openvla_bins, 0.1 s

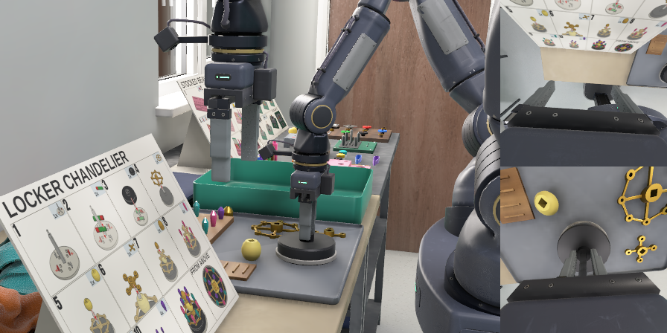R 108 121 1308, -3 98 21, 30 -20 93, 27. L -17 -7 843, -2 97 22, 27 -21 94, 110. Base. Camera 461, 2 -97 -22

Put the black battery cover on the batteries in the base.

128 128 128 128 128 128 85 128 128 128 128 128 128 255 128 128 128
